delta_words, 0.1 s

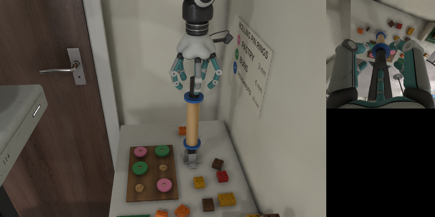R 82 393 703, 0 100 0, -57 0 -82, 76, tips 0 -46 147, 44 -14 146, 27 37 146, -27 37 147, -44 -14 146. Base. Camera 1444, -2 57 82, 100 3 0

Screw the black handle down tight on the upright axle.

R open 5t500498500i502500500m501502500r498503500l498500500
